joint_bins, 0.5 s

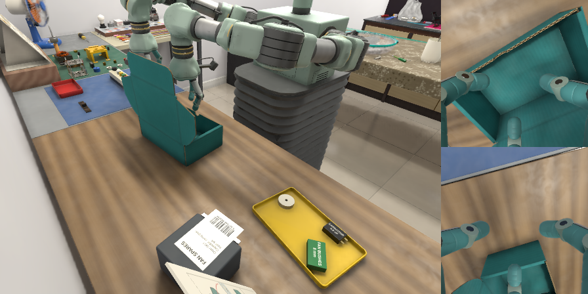R joints 118 43 -112 94 -103 105 56, 513 -261 151, 0 0 -100, -74 67 0, 65, tips 0 -40 143, 35 20 143, -35 21 143. L joints 103 7 -91 84 -114 113 138, 494 -32 128, 0 0 -100, -13 99 0, 65, tips 0 41 143, 35 -20 143, -35 -20 142. Torso joints 243. Base. Camera 874 622 512, -50 -63 -60, -79 62 1

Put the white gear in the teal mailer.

128 128 128 128 128 128 128 117 128 128 128 128 128 128 128 128 128 128 128 128 128 128 128 128 255 128 158 130 155 112 130 101 112 130 128 128 128 128
